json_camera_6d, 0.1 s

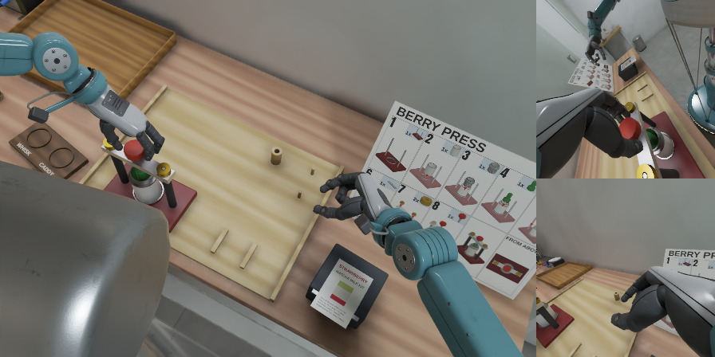R 99 36 843, -74 12 66, 31 -81 50, 15, tips 15 25 125, 15 68 126, 7 44 74. L -257 -56 908, -7 51 86, -96 -26 8, 45, tips 15 -16 125, 21 -77 126, 4 -76 125. Camera 960, 5 -51 -86
{"right": {"position": [0.099, 0.036, 0.843], "rotation": [-0.593, -0.577, -0.562, 0.310, -0.807, 0.502], "gripper": 0.015, "thumb": [0.015, 0.025, 0.125], "index": [0.015, 0.068, 0.126], "middle": [0.007, 0.044, 0.074]}, "left": {"position": [-0.257, -0.056, 0.908], "rotation": [-0.260, 0.819, -0.511, -0.963, -0.256, 0.080], "gripper": 0.045, "thumb": [0.015, -0.016, 0.125], "index": [0.021, -0.077, 0.126], "middle": [0.004, -0.076, 0.125]}}

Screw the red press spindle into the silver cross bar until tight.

{"right": {"position": [0.099, 0.036, 0.843], "rotation": [-0.593, -0.577, -0.561, 0.310, -0.807, 0.502], "gripper": 0.016, "thumb": [0.015, 0.026, 0.125], "index": [0.015, 0.068, 0.126], "middle": [0.006, 0.044, 0.074]}, "left": {"position": [-0.255, -0.057, 0.907], "rotation": [0.068, 0.857, -0.511, -0.996, 0.032, -0.080], "gripper": 0.045, "thumb": [0.015, -0.016, 0.125], "index": [0.020, -0.077, 0.126], "middle": [0.004, -0.076, 0.125]}}
